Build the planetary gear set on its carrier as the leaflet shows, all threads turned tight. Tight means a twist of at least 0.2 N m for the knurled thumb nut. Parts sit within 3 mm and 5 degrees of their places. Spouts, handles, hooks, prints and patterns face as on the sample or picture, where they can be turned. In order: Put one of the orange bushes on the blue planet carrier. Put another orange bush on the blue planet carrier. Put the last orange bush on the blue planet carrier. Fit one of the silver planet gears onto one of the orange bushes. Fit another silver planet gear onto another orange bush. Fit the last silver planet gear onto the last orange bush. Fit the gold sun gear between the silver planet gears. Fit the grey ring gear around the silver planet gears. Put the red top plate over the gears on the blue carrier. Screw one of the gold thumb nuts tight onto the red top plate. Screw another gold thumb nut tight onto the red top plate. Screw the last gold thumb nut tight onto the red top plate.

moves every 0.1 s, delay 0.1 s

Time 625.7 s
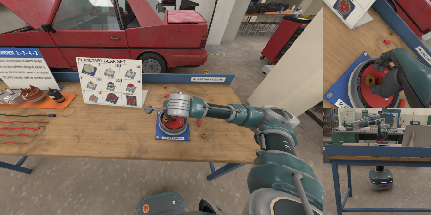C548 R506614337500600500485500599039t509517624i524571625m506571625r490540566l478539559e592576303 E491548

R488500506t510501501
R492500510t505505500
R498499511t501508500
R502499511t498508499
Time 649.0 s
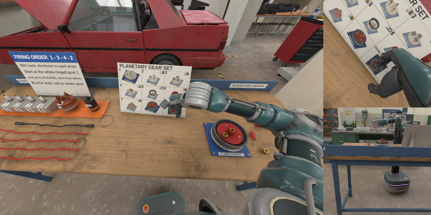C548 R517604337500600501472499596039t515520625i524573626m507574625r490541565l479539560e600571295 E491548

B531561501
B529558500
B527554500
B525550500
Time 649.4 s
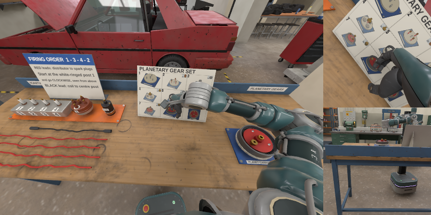C548 R517604337500600501472499596039t515520625i524573626m507574625r490541565l479539560e604571293 E491548

B522545501
B519540501
B517534501
B514527500
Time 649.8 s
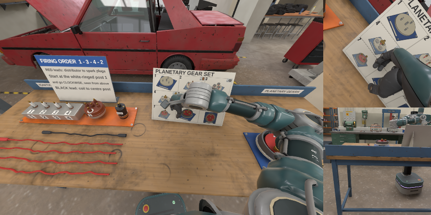C548 R517604337500600501472499596039t515520625i524573626m507574625r490541565l479539560e605571293 E491548

B510520500
B507513500
B503506500
hold
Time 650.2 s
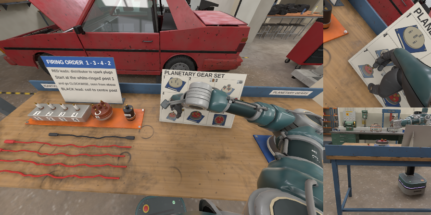C548 R517604337500600501472500596039t515520625i524573626m507574625r490541565l479539560e604571293 E491548

hold
hold
hold
hold
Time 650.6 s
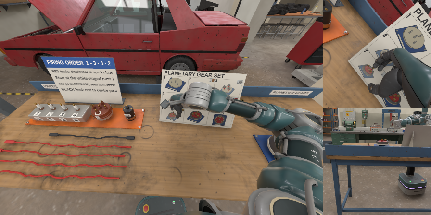C548 R517604337500600501472499596039t515520625i524573626m507574625r490541565l479539560e604571294 E491548

hold
hold
hold
E488500
E464499
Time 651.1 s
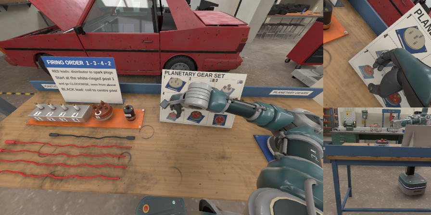C548 R517604337500600501472499596039t515520625i524573626m507574625r490541565l479539560e604571294 E491548

E432498
E399497
E372496
E355495
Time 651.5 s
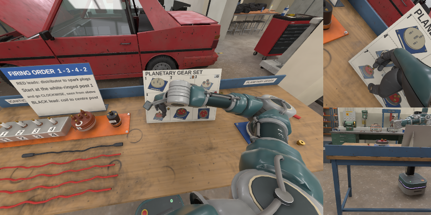C548 R492605338500600501451499587039t515520625i524573626m507574625r490541565l479539560e587571315 E477548

E350495
E357495
E375496
E404497
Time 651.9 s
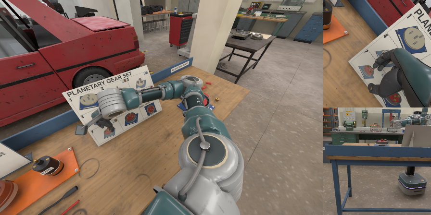C547 R432605313500600500409499542039t515520625i524573626m507574625r490541565l479539560e522571349 E442546

E439498
hold
hold
hold
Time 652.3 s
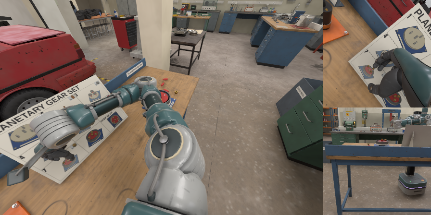C546 R408605285499600500401499510039t515520625i524573626m507574625r490541565l479539560e482571349 E423546

hold
hold
hold
R505498507
R510497517500499500500
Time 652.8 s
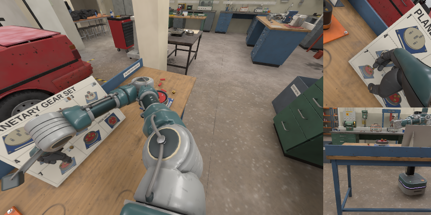C546 R408605284499600500400499509039t515520625i524573626m507574625r490541565l479539560e480571349 E422546

R517495530500498500500
R522494539500497500500
R525493544500497500500
R526493545500497500500
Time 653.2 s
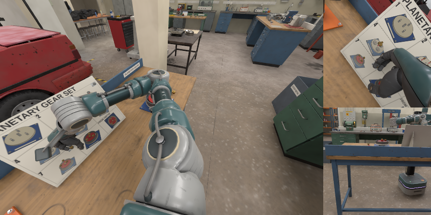C546 R415603298500600500400500505039t515520625i524573626m507574626r490541566l479539560e496565354 E422546

R526494545500497500500
R527495545500497500500
R529497545500497500500
R531498544500498500500e554472483
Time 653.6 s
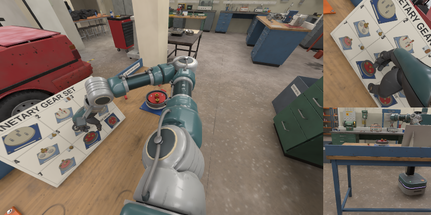C546 R426601318500600500400500501039t515520625i524573626m507574625r490541566l479539560e523552354 E422546

R532498543500498500500e546474480
R532499542e541479480
R533501542501504500500
R534501541501510500500
